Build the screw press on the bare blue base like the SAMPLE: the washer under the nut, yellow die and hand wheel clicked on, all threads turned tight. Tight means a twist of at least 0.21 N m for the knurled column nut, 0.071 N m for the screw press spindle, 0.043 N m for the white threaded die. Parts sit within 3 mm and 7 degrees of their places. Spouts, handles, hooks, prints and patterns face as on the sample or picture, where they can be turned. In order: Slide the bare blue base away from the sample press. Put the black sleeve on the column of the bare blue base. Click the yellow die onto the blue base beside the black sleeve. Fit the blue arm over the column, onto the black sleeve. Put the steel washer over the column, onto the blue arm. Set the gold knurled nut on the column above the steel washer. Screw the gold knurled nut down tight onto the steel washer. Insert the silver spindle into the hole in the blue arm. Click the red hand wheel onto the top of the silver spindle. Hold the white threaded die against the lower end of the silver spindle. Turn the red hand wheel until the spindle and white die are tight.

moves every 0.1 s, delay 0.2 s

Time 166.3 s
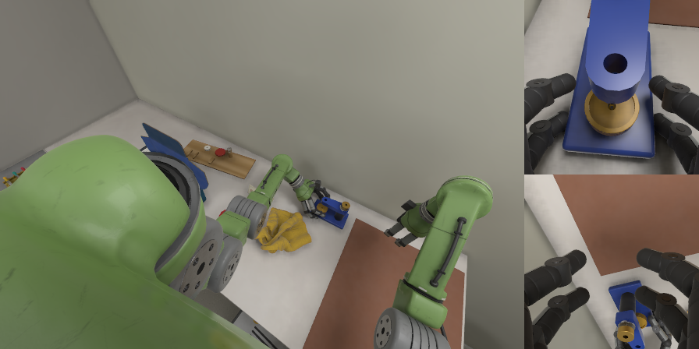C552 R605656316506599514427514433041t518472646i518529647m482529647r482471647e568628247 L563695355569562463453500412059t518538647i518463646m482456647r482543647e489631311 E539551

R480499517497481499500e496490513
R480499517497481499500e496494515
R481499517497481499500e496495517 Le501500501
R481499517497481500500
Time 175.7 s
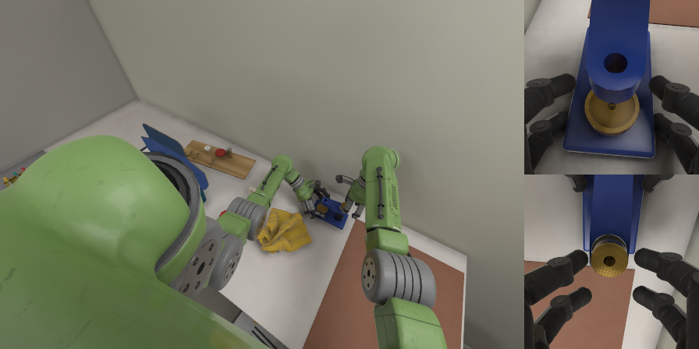C552 R583673344500600500525500597037t518474647i518527647m482527647r482474646e563612270 L563696355569562463453500412060t518538647i518463646m482456647r482543647e489633310 E539551

R497499507500444501500
R495499506500444500500
R494498504501444500500
R493499503500444500500
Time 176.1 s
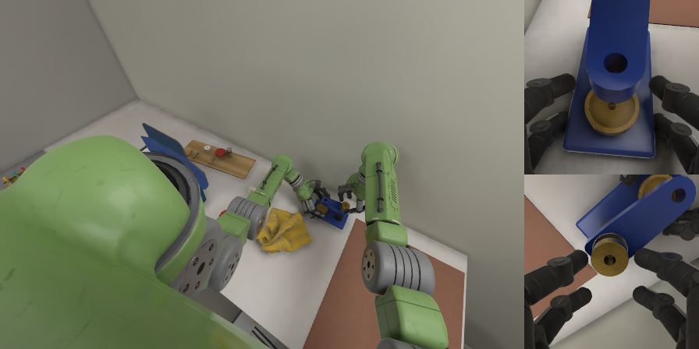C552 R582673348500600500446500584037t518474647i518527647m482527647r482474646e563610273 L563695355569562463453500412060t518538647i518463646m482456647r482543647e489632310 E539551

R492499502500445500500
R491499501500445500500
R491499498500444500500
R491499496500444500500
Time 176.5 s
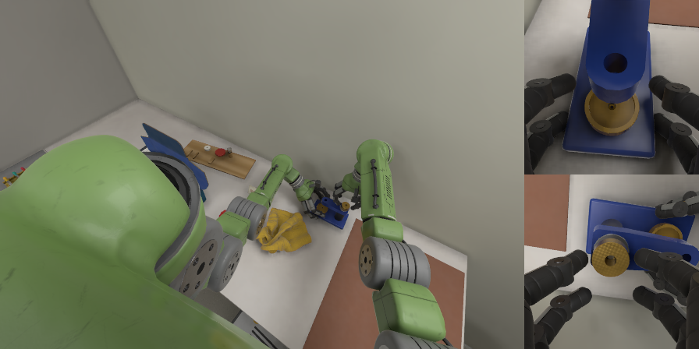C552 R579673350500600500402500518037t518474647i518527647m482527647r482474646e562610274 L563695355569562463453500412060t518538647i518463646m482456647r482543647e489632310 E539551

R492500495500444500500
R493499494500445500500
R494499492500445500500
R495499491500445501500
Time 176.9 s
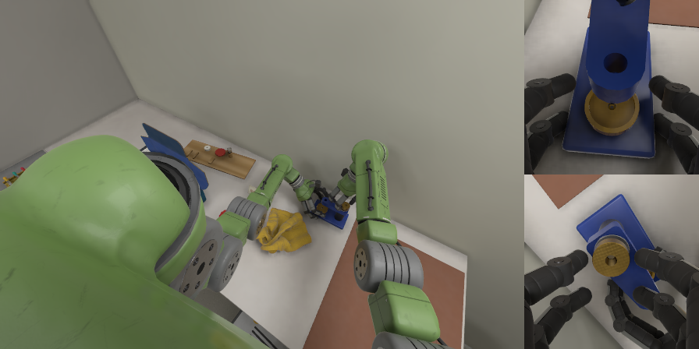C552 R576673349500600500420500440037t518474647i518527647m482527647r482474646e560614273 L563695355569562463453500412060t518538647i518463646m482456647r482543647e489632310 E539551

R497499490500444501500t500503500i500497500m500497500r500502500
R499499490500444500500t500505500i500495500m500495500r500505500
R500500491500448500500t500505500i500495500
R500500494500468500500t500505500i500495500m500495500r500505500
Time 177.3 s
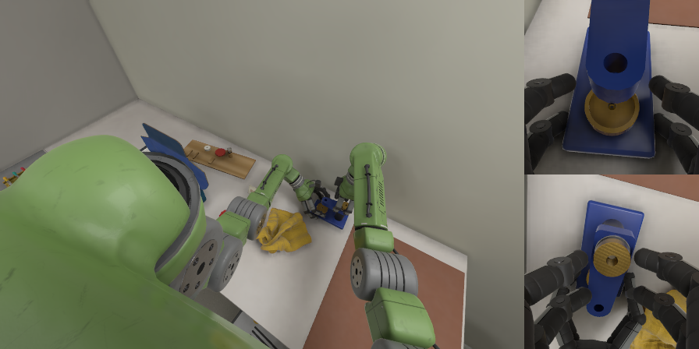C552 R574673346500600500490500401034t518475647i518526647m482525647r482474646e559618270 L563695355569562463453500412060t518538647i518463646m482456647r482543647e489632310 E539551

R500499497500492500500t500505500i500499500m500495500r500505500
R499499501500521500500t500501500m500498500r500502500
R499499505500543500500t500504498i500493498m500495498r500505498
R500499507500553500500t500508497i500487496m500491497r500509497
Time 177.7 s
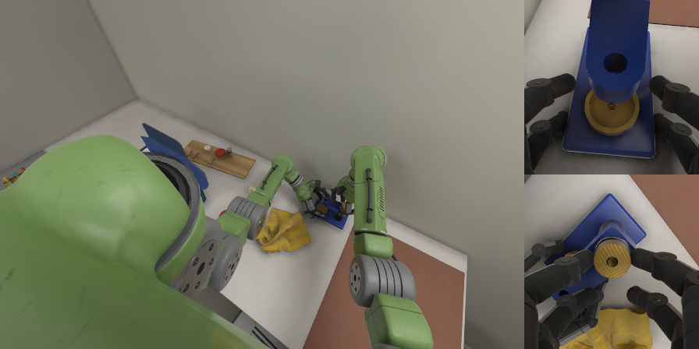C552 R574673344500600500523500403028t518479647i518523647m482520647r482480646e559619269 L563695355569562463453500412060t518538647i518463646m482456647r482543647e489632310 E539551

R502499507500555500500t500512495i500484494m500487495r500513495
R504499506500555500500t500511496
R505498505500555499500t500512496i500483495m500493498r500507498
R506498504501555499500
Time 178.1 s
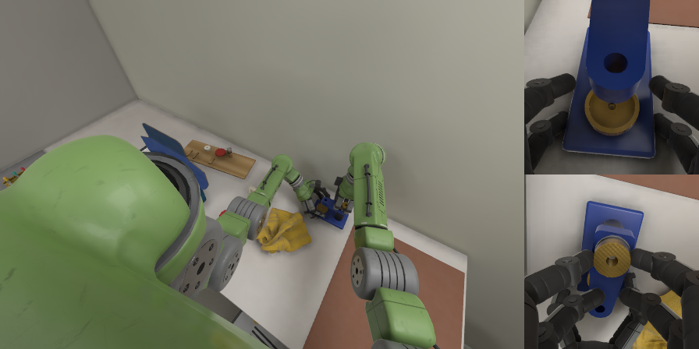C552 R574673348500600500449499414025t518480646i518521646m482510643r482490643e560614272 L563695355569562463453500412060t518538647i518463646m482456647r482543647e489632310 E539551

R507498502501556500500i500484495m500498500r500502500
R508498500501556500500
R508499499500555500500
R508499497500555500500
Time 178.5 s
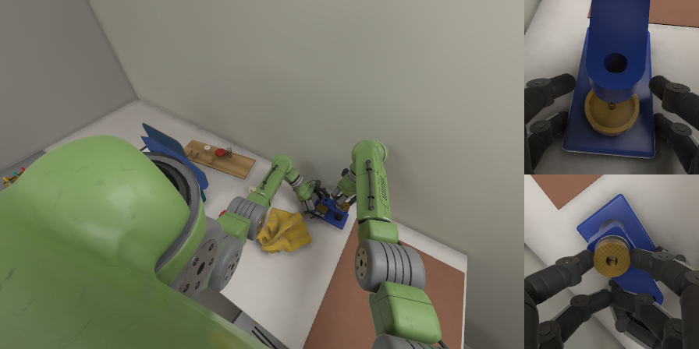C552 R577673350500600500402500479025t518480647i518521647m482507643r482493642e561610274 L563695355569562463453500412060t518538647i518463646m482456647r482543647e489632310 E539551

R507499496500555500500
R507499494500555500500
R506499493500555500500
R504499492500556499500
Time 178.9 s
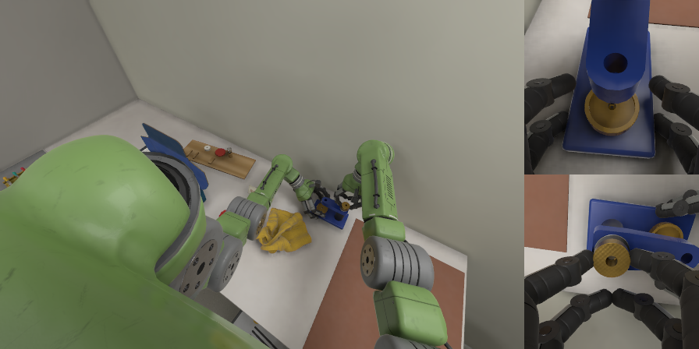C552 R581673349500600500418500557025t518480647i518521647m482507643r482493642e563608273 L563695355569562463453500412060t518538647i518463646m482456647r482543647e489632310 E539551

R503498491500555499500
R501499491500555500500
R499499491500555500500
R498499490500556500500
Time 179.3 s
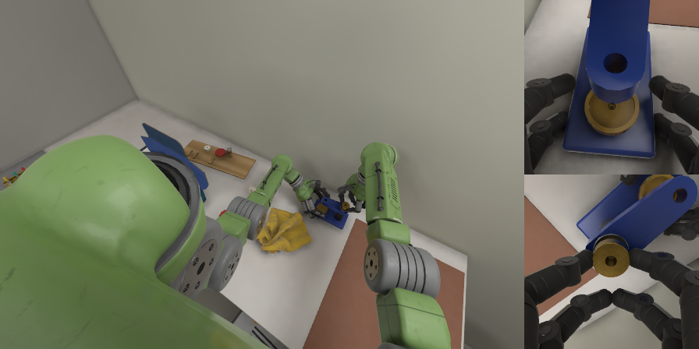C552 R583673346500600500485500599025t518480647i518521647m482507643r482493642e563607271 L563695355569562463453500412060t518538647i518463646m482456647r482543647e489632311 E539551

R496499491501556500500
R495499492500555500500
R493499493500555500500
R492499495500556500500
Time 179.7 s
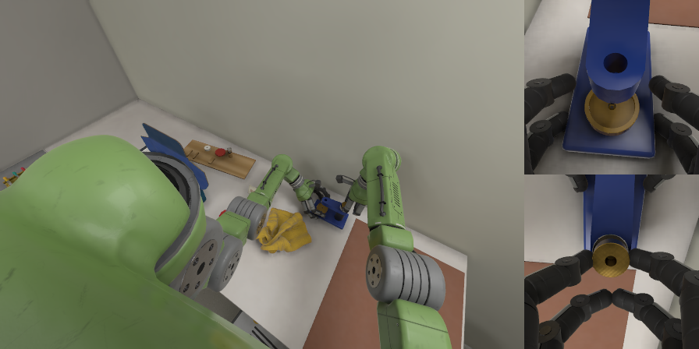C552 R582673343500600500562500579025t518480647i518520647m482507643r482493642e563606267 L563695355569562463453500412060t518538647i518463646m482456647r482543647e489632311 E539551

R492499496500556500500
R491499498500555500500
R491499500500555499500
R492499501500555499500
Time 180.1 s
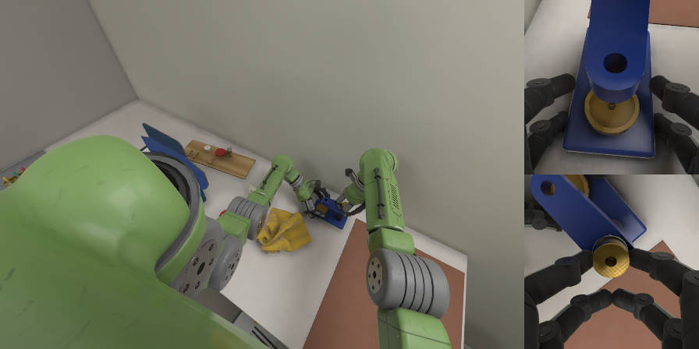C552 R579673341500600500600500509025t518480647i518520647m482507643r482493642e561602266 L563695355569562463453500412060t518538647i518463646m482456647r482543647e489632311 E539551

R493499503500552500500t500509497i500488496m500499499r500501499
R496499502501533500500t500503499i500496499m500499500r500501500
Rt500499500i500501500m500501500r500499500
R500499499500502500500t500498500i500501500m500502500
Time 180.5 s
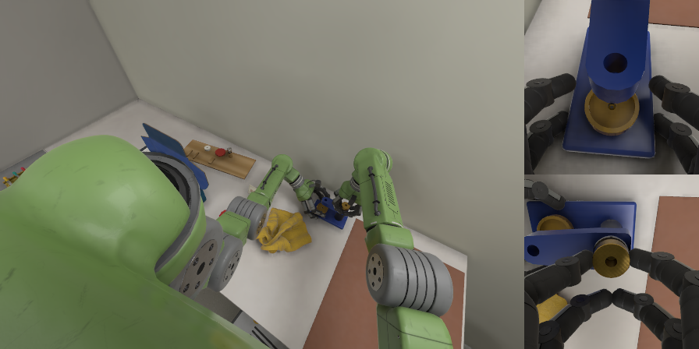C552 R576673342500600500578500438025t518480647i518521647m482507642r482493642e560598267 L563695355569562463453500412060t518538647i518463646m482456647r482543647e489632311 E539551

Rt500498500i500501500m500502500r500498500
Rt500498500i500502500m500503500r500497500
R499499498t500495500i500505500m500509502r500491502
Ri500505500m500514503r500486503
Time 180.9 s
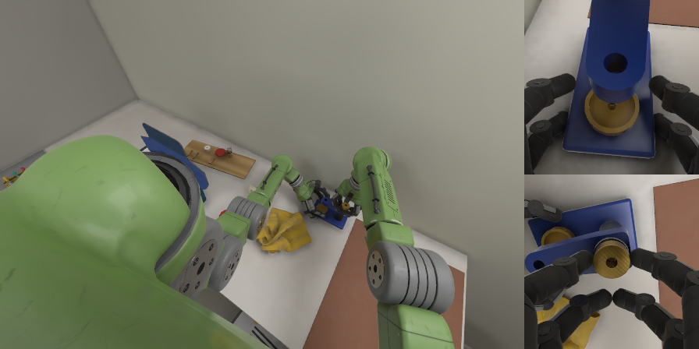C552 R575673342500600500575500434030t518477647i518523647m482509643r482492643e560598267 L563695355569562463453500412060t518538647i518463646m482456647r482543647e489632310 E539551

Rt501498500i500503500m500513503r500486503
Ri500500499m500510502r500490502
Rm500506501r500494501
hold
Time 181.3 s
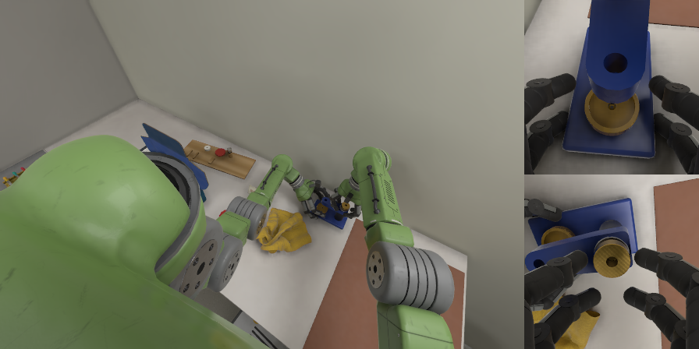C552 R575673342500600500575500434038t518473647i518527647m482522646r482478645e560598267 L563695355569562463453500412060t518538647i518463646m482456647r482543647e489632310 E539551

hold
R503499496500476500500e502522497 Le501498502
R506499495500452500500i500500501
R508500495500442500500
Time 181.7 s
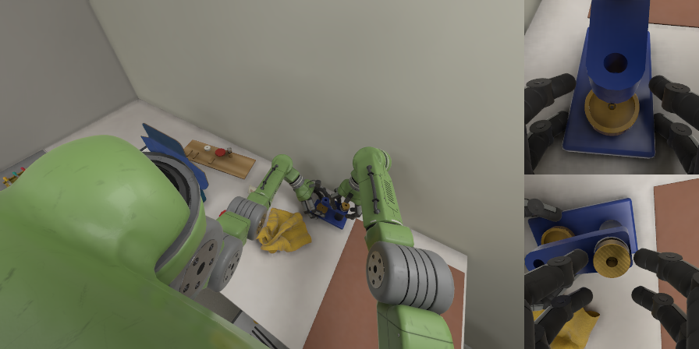C552 R575673342500600500578500437037t519474647i518526646m482526646r482474646e560601267 L563695355569562463453500412060t518538647i518463646m482456647r482543647e489632311 E539551

R509499498500442500500
R509500499500442500500
R509499501500442500500
R507499503500442500500
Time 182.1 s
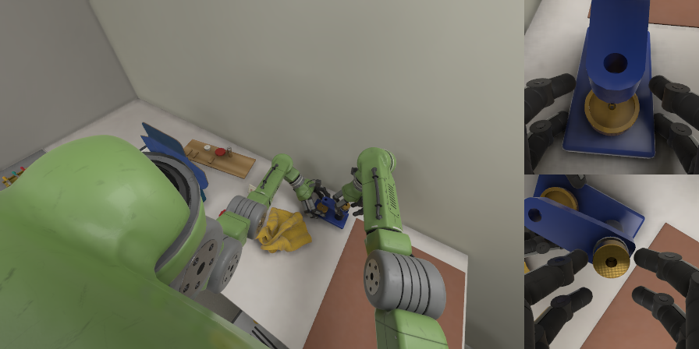C552 R579672341500600500599500516037t519474647i518526647m482526646r482474646e561605266 L563695355569562463453500412060t518538647i518463646m482456647r482543647e489631311 E539551

R506499505500442500500
R505499505500442500500
R503499506500442500500
R501499507500442500500
